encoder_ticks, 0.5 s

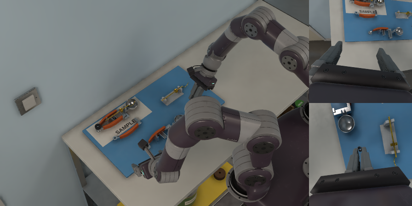R joints -4 57 6 91 57 35 48, 511 -53 71, 4 48 -88, 100 -7 1, 10. L joints 48 1 53 113 100 39 23, 369 322 172, 64 -21 -74, -26 -97 5, 94. Torso joints 827. Base. Camera -239 803 1446, 48 -41 -78, -68 -73 -3
2007,2701,2116,3080,2692,2445,2589,10,2589,2059,2652,3339,3188,2487,2309,94,827,0,0,2048

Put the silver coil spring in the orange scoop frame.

1767,2717,2037,3031,2034,2455,3026,8,2590,2059,2651,3339,3187,2487,2309,94,827,0,0,2048
